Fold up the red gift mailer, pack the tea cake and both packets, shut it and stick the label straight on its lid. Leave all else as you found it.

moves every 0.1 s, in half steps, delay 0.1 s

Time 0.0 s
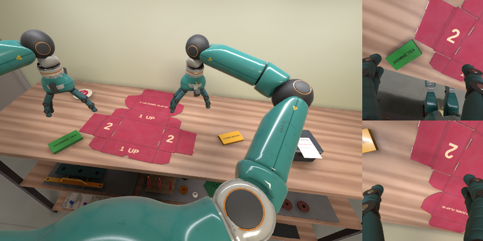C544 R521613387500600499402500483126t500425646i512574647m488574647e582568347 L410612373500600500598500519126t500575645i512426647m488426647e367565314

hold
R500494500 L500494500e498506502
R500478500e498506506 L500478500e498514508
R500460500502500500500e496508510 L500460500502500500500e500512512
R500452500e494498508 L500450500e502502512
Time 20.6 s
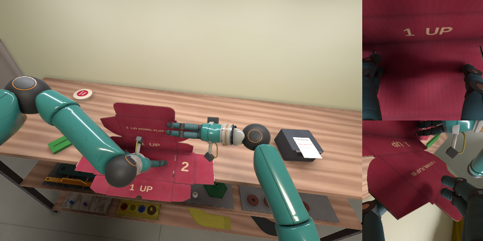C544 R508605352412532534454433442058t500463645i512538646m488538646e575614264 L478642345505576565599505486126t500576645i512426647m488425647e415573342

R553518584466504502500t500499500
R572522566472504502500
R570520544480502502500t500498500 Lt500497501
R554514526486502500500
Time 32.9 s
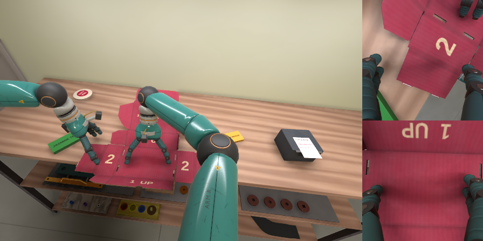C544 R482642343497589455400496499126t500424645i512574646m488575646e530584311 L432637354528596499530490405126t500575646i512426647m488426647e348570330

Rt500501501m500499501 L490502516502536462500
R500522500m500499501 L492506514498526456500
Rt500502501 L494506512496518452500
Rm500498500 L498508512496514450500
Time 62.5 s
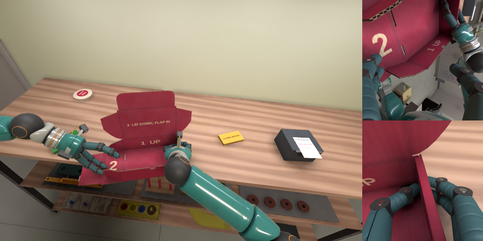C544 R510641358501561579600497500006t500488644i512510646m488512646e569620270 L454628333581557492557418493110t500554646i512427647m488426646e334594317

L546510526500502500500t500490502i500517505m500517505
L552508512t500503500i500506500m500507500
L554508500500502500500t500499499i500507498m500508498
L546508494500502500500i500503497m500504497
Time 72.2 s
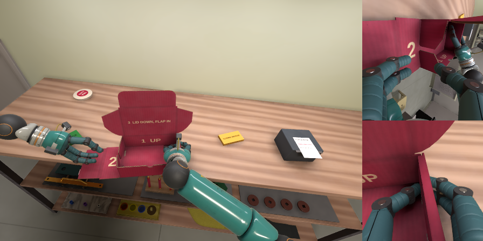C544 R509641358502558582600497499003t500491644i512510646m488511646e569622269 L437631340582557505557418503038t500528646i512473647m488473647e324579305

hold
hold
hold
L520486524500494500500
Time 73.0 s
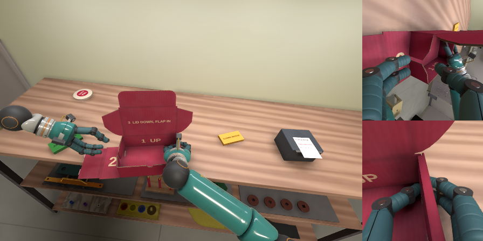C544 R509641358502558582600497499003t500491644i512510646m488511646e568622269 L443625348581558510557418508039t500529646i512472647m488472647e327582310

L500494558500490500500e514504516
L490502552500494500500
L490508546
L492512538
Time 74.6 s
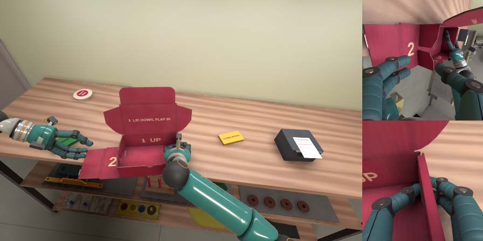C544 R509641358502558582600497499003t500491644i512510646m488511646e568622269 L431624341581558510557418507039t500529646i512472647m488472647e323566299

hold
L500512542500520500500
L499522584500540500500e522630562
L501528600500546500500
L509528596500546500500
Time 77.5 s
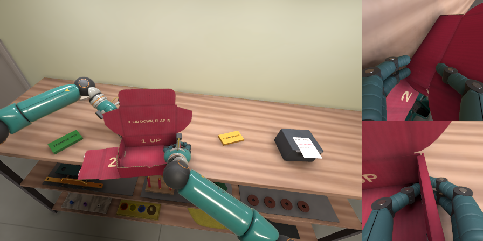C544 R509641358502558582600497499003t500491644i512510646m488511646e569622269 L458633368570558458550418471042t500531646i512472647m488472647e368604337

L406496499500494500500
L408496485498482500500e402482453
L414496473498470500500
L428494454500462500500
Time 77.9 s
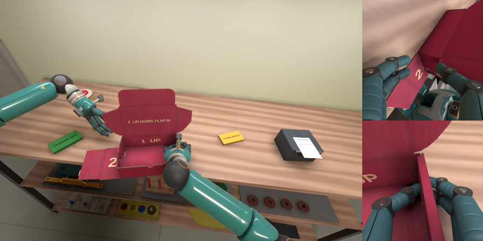C544 R509642358502558582600497499003t500491644i512510646m488511646e569622269 L438631368573558463551418474040t500530646i512472647m488472647e352601330

L444492434500458500500
L457494420498458498500
L465500414498460498500e421384403
L473506424498466498500e457364424
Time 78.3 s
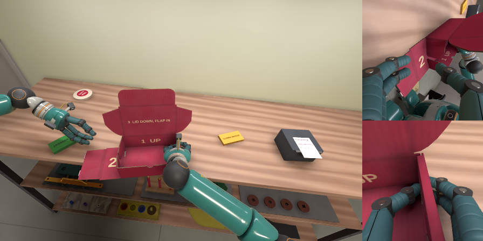C544 R509641358502558582600497499003t500491644i512510646m488511646e569622269 L425629355581558486557418490040t500529646i512472647m488472647e327589310

L478508436498472500500e486364446
L482510444500476500500
L480520444500480500500
L478538442498484502500
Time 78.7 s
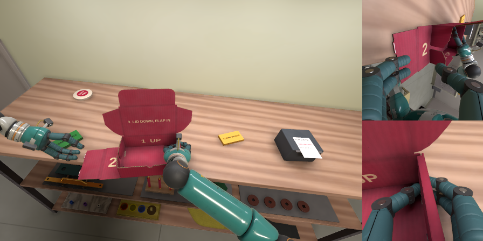C544 R509641358502558582600497499003t500491644i512510646m488511646e569621269 L421630341582557505557418503040t500529646i512472647m488472647e323560297

L492550460500492500500
L514562480
L530552494
L538520504
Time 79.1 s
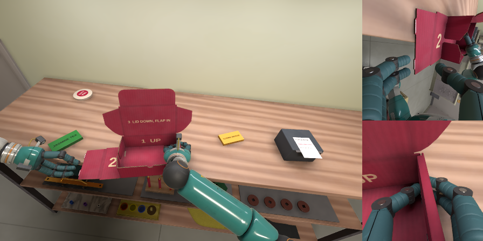C544 R509641358502558582600497499003t500491644i512510646m488511646e568622269 L419641332581558510557418507040t500529646i512472647m488472647e322561296

L544500506
L542486506502500502500
L532464504504500502500
L522442504508500502500
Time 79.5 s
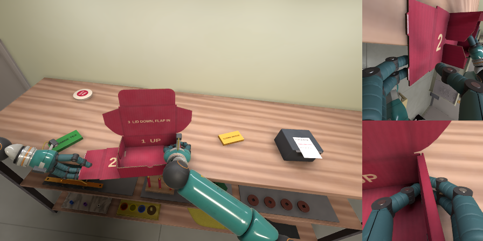C544 R509642358502558582600497499003t500491644i512510646m488511646e569621269 L428643333581558510557418507040t500529646i512472647m488472647e322571301

L520434504510500502500
L524434504508500500500
L532436504508500500500
L540440506510500500500
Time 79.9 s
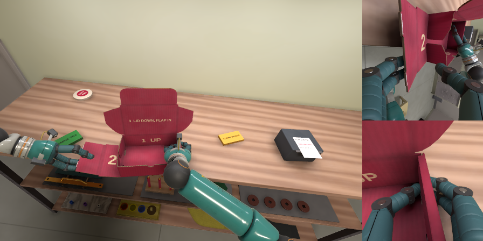C544 R510641358502558582600498499003t500491644i512510646m488511646e569621268 L433630334580558514558419502041t500529646i512471647m488472647e323564300

L548448506510500500500e512530528
L554454508510500500500i500502500e512558540
L558462510510498500500e524578554
L562468512510498500500
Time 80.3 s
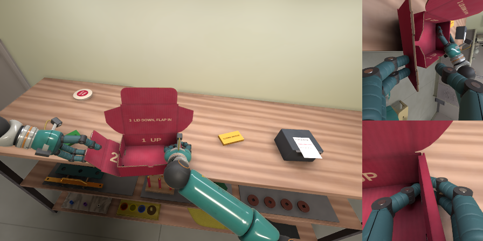C544 R510641358502558582600498499003t500491644i512510646m488511646e569621269 L442618335580557518559419496041t500529646i512471647m488472647e325570305

L568476512510500502500i500502500
L570488512508500502500
L570504510504498504500i500502499
L564520510502498510500t500495500i500501500
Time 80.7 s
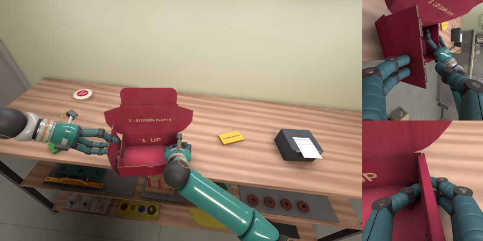C544 R510642358502558582600497499003t500491644i512510646m488511646e569622269 L457613338579557522560420490040t500529646i512472647m488472647e336586321

L554536508500496518500t500494498i500505499m500504499
L542546506498494522500t500484495i500512497m500513497
L528544504498494520500t500475490i500521494m500521495
L510528504498496514500t500477491i500519494m500518495
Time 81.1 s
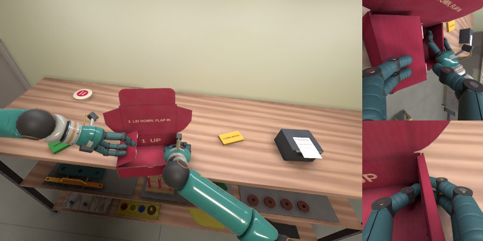C544 R510642358503558582600497499003t500491644i512510646m488511646e568622269 L468619339571566524569428492028t500522644i512477646m488477645e354596332

L492496500t500511505i500493503m500492504
L472472498500500502500t500519508m500483507
L444462498m500479507e440448474
L422468499m500484504
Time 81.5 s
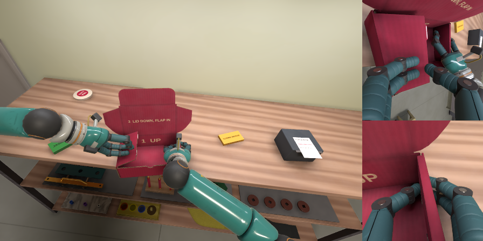C544 R509642358502558582600497499003t500491644i512510646m488511646e569622269 L467619340567570525573432494016t500517644i512483645m488484645e355594334

L408486505500500498500
L404508511502502496500
L402522515508504492500m500503499
L408526513510504488500m500507498
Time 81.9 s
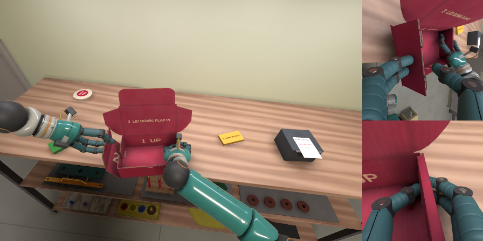C544 R509642358502558582600497499003t500491644i512510646m488511646e569622269 L448616340568569525572431493034t500524645i512477647m488469649e334581319

L426524507508504488500m500507498
L442522506506504490500m500505499
L450520506506504490500
L464512506506500494500
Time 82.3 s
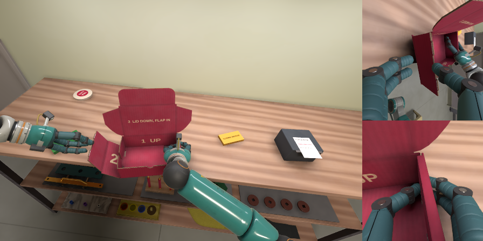C544 R509641358502558582600497499003t500491644i512510646m488511646e569622269 L431621342574562527567427486030t500524646i512477647m488476647e323560298

L484504506
hold
hold
L500500500
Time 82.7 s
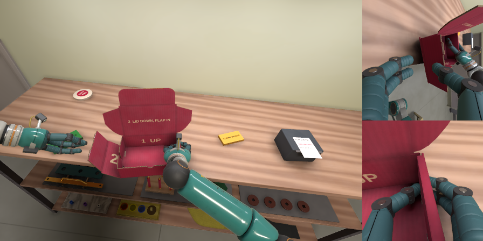C544 R509641358502558582600497499003t500491644i512510646m488511646e569622269 L426622343575559529565425484030t500524646i512477647m488477647e324554294

hold
L500506502
L498524510498502498500
L498540516496502498500
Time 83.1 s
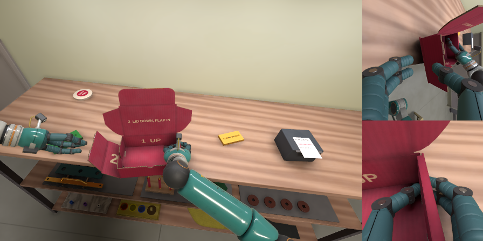C544 R509641358502558582600497499003t500491644i512510646m488511646e569622269 L426623343575559529565425484030t500524646i512477647m488477647e324554294

L510542516494500498500
L528536510496500500500
L546520506500500500500
L556504506506500500500
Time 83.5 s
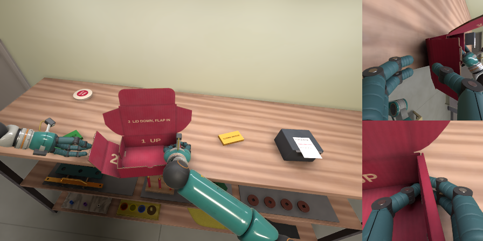C544 R509642358502558582600497499003t500491644i512510646m488511646e569622269 L428631345576559526564424486030t500524646i512477647m488477647e323566300

L564494506508500502500
L570488506510498502500
L574488505510498500500e542586552
L572488504510498502500
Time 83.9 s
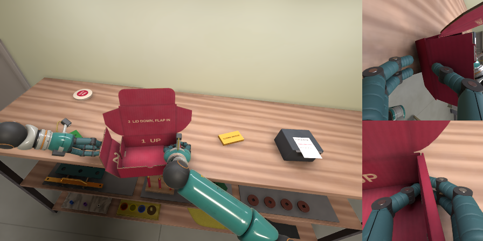C544 R509642358502558582600497499003t500491644i512510646m488511646e569622269 L442631346576558529564425483029t500524645i512477647m488477647e327585309

L560492502506496512500t500501500
L546496502504492524500
L532500502500486536500
L522506502498482544500
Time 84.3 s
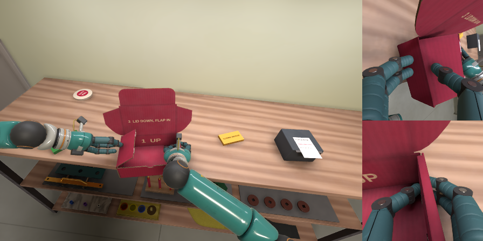C544 R510642358503558582600497499003t500491644i512510646m488511646e569622269 L454629347570563535571432481028t500522645i512477647m488477647e340598322

L516508502496480548500t500502501
L514510502496480550500
L512512502494480552500e618464557
L510514504494480550500e618460543
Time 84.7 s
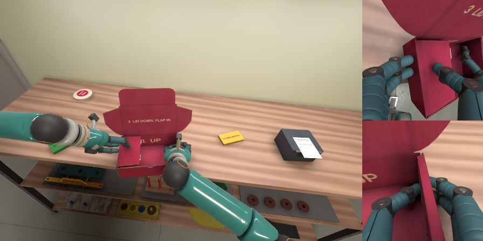C544 R510642358502558582600497499003t500491644i512510646m488511646e569622269 L458630348541582541591458494031t500525646i512477647m488477647e363598336

L508512506496480548500e606464531
L506514504500482544500e598458521
L502522506510486534500e574460513
L498530510520490522500t500499500e550468506
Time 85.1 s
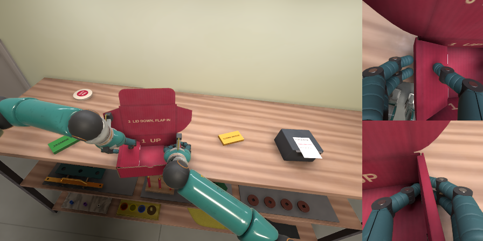C544 R510642358502558582600497499003t500491644i512510646m488511646e568621269 L459632348505591541599491509031t500525646i512477647m488477647e385589344

L496534514528494512500e530476504
L494534514534498506500i500504500m500504500e526480502
L492530512532502502500t500499500i500505500m500506500e516482502
L492522512524504498500i500505500e510480500
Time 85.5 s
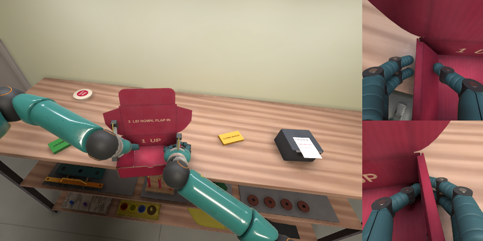C544 R510642358502558582600497499003t500491644i512510646m488511646e568622269 L458638351493581559599500513031t500526646i512478647m488478647e394583345

L492512512516504498500i500505500m500506500e502482500
L490506508508504498500i500505500m500506500e494482500
L492502506i500505500m500506500e492482500
L492502504500502498500i500506500m500506500e496484498
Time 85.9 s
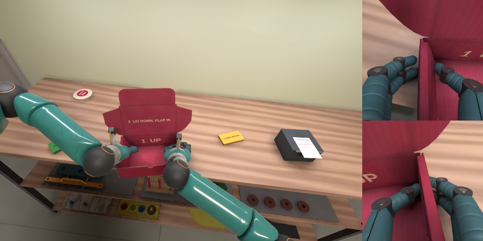C544 R509642358502558582600497499003t500491644i512510646m488511646e568622269 L457640353496572569600497509025t500527646i512484647m488485647e395579345

Lt500498500i500506500m500506500e494486500
L496502502500500500500t500498499i500506499m500503499
Li500506499m500500499
Lt500491498i500504499m500505498
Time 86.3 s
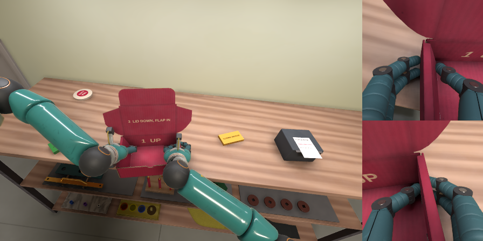C544 R509642358502558582600497499003t500491644i512510646m488511646e568622269 L456640354497572570600496508022t500529647i512490647m488490647e394576345

Lt500478493i500511494m500514494
Lt500468487i500520490m500522490
Lt500466484i500523487m500524487
Rt500523488i500475486m500475486 Lt500467485
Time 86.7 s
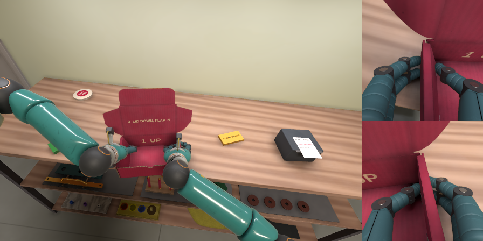C544 R509642358502558582600497499003t500491644i512510646m488511646e568622269 L456640354497572570600496509018t500526645i512491646m488492646e394576345

L498500500500504494500t500471487i500522488
L498498498500510488500t500479490i500520489m500522488
L496500498500512488500
L496500500502510490500t500484494i500515493m500517492
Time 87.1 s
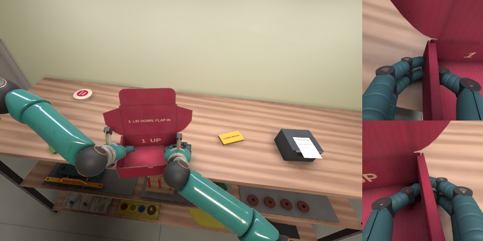C544 R510641358502558582600497499003t500490644i512510646m488511646e569621269 L455640354501572570600492506003t500516643i512496644m488496644e391576345

Lt500486495i500512495m500514494
L502498500500500500500t500485494
L506500500498494508500t500483493i500513494m500514493
L510500500498490512500t500484493i500512494
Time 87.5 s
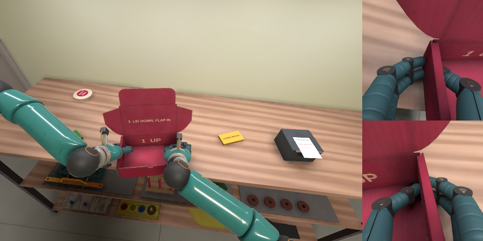C544 R510641358502557582600497499003t500490644i512510646m488511646e569621268 L455640354507571570599489502004t500518644i512497645m488497645e387576344

L510500502500490510500t500483492i500513493m500515492
L510500500500492508500t500481491i500516491m500518490
Lt500478489i500518489m500520488
L506498500500498502500t500477489i500520489m500521488
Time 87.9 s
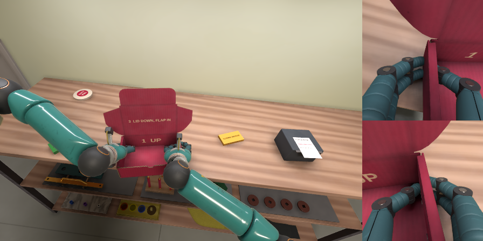C544 R510641358503558582600497499003t500491644i512510646m488511646e569621269 L455640354496572570600497509004t500517644i512496645m488496645e394576345

hold
L506500500t500478489
R500506502504498502500t500520489i500478488m500477487 Lt500481491i500516491m500518490
R502500504496488502500t500515493i500483491m500481490 L504500500500496504500t500487495i500512494m500514493e514494500
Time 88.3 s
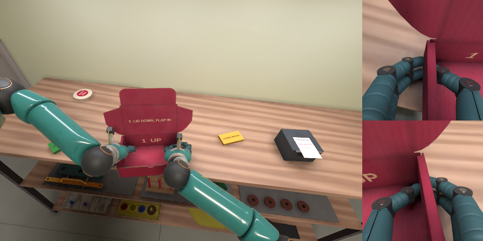C544 R510641358502558582600497499003t500491644i512510646m488511646e569621269 L455640354494571570599498510003t500517643i512496645m488496645e395576345

R502490508490480504500t500510496i500486493m500484492 L504500504500492508500t500491497i500509496m500511495e528484498
R504486510488484504500t500507498i500488495m500486494 L504500520502496508500t500494498i500506497m500508496e518476498
R504486512490494504500t500506498i500489495m500488494 L504500534502504506500t500496499i500505498m500507497e502478498
R506490518496504504500t500506498i500491496m500490496 L506500548500512504500t500498499i500505497m500506497e482484500
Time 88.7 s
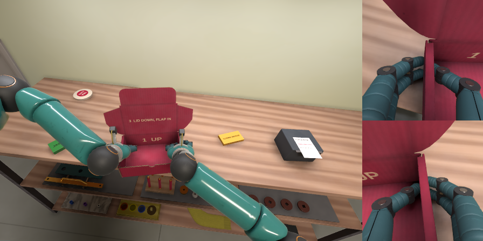C544 R511640359496564577600498507004t500490645i512511646m488511646e571616270 L456640355489571570599502513004t500517644i512496645m488496645e399574345

R508496524500514502500t500506498i500492497m500492497 L510502558500518500500t500499500m500507497e470486500
R510498526500518502500t500505498i500493497m500493497 L514500562500520500500t500501500i500504498m500505497e468490500
R508500524500518500500m500493497 L512500558502518500500t500501501i500502499m500504498e472494500
R504502518502516500500m500494497 L510502544506514500500t500501500
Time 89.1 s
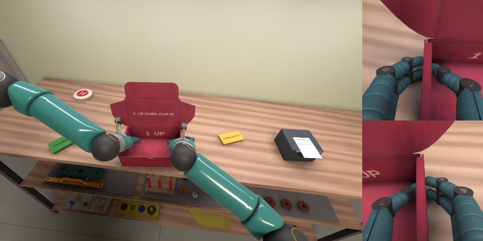C544 R513639364501565576600500499005t500489645i512511646m488511646e569616274 L457640367496571571600504502006t500519644i512495645m488496645e394570344

R502504512504510500500t500504498 L508502528510510500500t500501500m500503499
R502506506506506498500i500493497 L504506512514504498500i500502499
R500510502506504498500m500494498 L502512502514500498500t500499500
R498514502506504498500i500494498m500495498 L502516498512496500500t500497500i500503499m500505499
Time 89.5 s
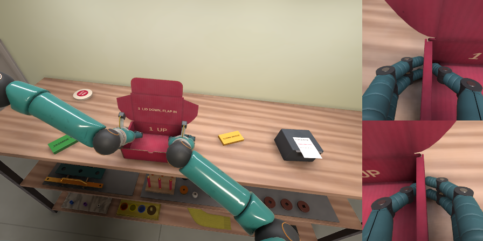C544 R514640367508564576600499490006t500488645i512511646m488511646e566618276 L459640374501566575600504495008t500521645i512495645m488496645e392571344

R498516502508504496500 L502520498510496502500m500505498
R498520502508504496500 L502526498508496502500i500504499m500506498
R498524502508502496500t500506497i500496498m500496499 L502528498508496502500t500496499m500504499
Re490526490
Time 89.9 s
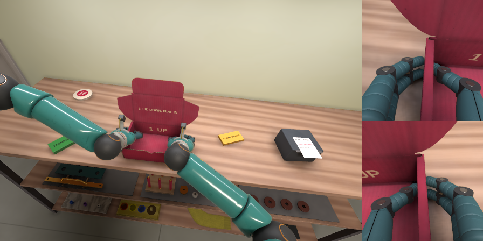C544 R514641367510562578599498489006t500488645i512511646m488511646e565619276 L459641374500562578600504497007t500519645i512496645m488496646e394573345

hold
R498522502510504498500 L500526498
hold
hold
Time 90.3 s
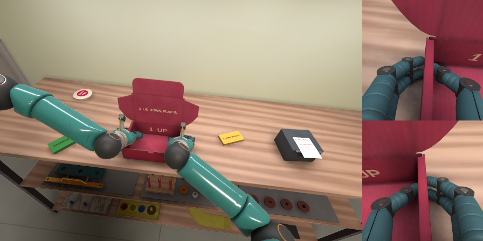C544 R514641367510563577599498489006t500489645i512512646m488512646e565620276 L459641375500563577600504497006t500519645i512496646m488495646e393573345

R498526504514502496500 L502528500514496504500
R498530504516502496500 L502532500516496504500
R500534506 L502536502518496502500
R500540506516502496500e486544476 L502540504
R502504506500500500500e500500500 L502504506498500500500
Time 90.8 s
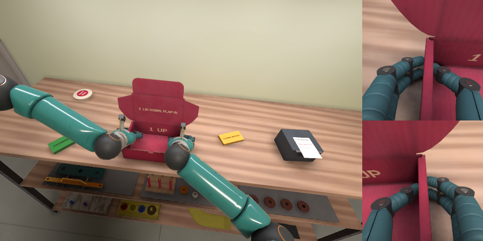C544 R514641367509563578599498490006t500489644i512512646m488512646e565620276 L459641375501562578600503497006t500518645i512495646m488495646e394573345

L502504506500500502500
hold
hold
hold
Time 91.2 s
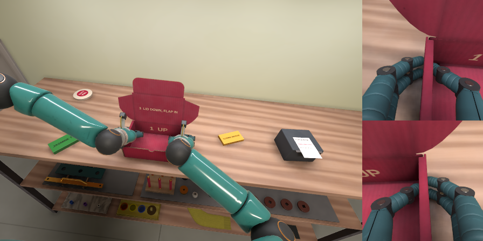C544 R514641368509565576599498490005t500490644i512512646m488512646e565619277 L459641376501565576600503496006t500518645i512495646m488495647e393572345

R500508500 L500512500510498502500
R500512502506502498500t500506498i500493498m500493498 L500518500512496504500t500495498i500505498m500507497
R500514502508502498500t500507498i500492498 L500524500512496504500t500494498i500506498
R500518502508502500500t500507497m500493497 L500530500514496502500t500493497i500507497m500508496
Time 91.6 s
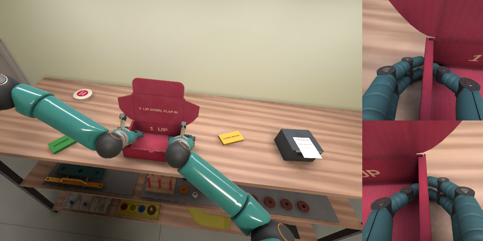C544 R514641368510563577599498489005t500490644i512512646m488512646e564620276 L460641376500562578600504497006t500518645i512495646m488495647e394573345

R500522504510502500500 L500534500514496502500m500508497
R500524506510502498500 L500536500
R500528506512502496500 L500538502516496504500
R500530506 L500540502520496504500
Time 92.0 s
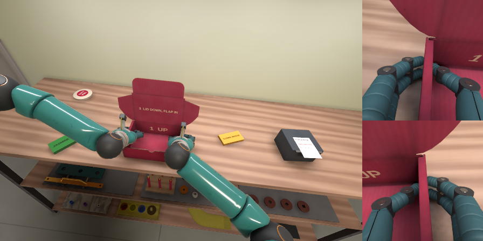C544 R514641368510562578599499489005t500490644i512512647m488512646e564620276 L460641376500562578600504497005t500518644i512496646m488495647e394573345

L500542502
R500530506514502498500 L500544502520496504500
hold
hold
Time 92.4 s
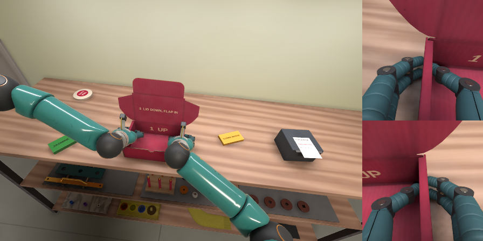C544 R514641368509563577599499489005t500490644i512512647m488512646e564620276 L460641376500563578600503497005t500517644i512495646m488495647e394573345

hold
R500524506514502498500t500505498i500494498m500494498 L498538500520496504500t500495498i500506498m500507497
R502518504512500498500t500502499i500498499m500498499 L498528500516498504500t500498499i500502499m500502499
R502510504508498500500t500499500i500501500m500501500 L498516500512500502500t500501500i500499500m500499500
R502504504508498500500t500498500i500502500m500502500 L498508498510500502500t500502500i500498500m500498500
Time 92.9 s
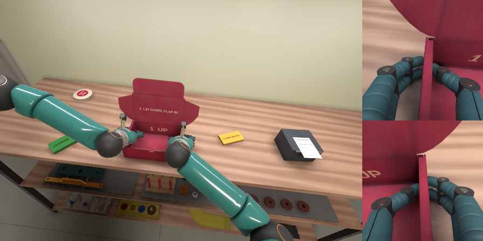C544 R514641368509563577599499490006t500490644i512513647m488513646e564620276 L460641376500564577600503497006t500517644i512495646m488495647e394573345

R502500502508500500500t500496500i500503500m500503500 L498502498508500502500t500503500i500497500m500497500
R502500502506500500500t500495500i500504500m500504500 L498502498t500504500i500496500m500496500
Rt500487501i500511500m500511500 L498502498t500513501i500482500m500481500
Rt500484501i500514500m500514500 Lt500515501i500479500m500478499
